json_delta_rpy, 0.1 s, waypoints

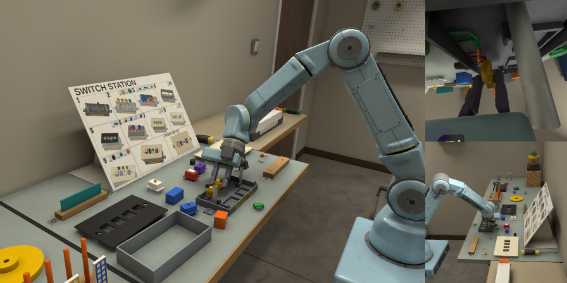R 496 236 40, -11 63 -77, -98 -18 -1, 23. Camera 125 903 437, 49 -80 -34, -84 -54 5

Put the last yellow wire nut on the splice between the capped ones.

{"arm": {"position": {"x": 0.0, "y": 0.0, "z": -3.4}, "grip": 0.41}}
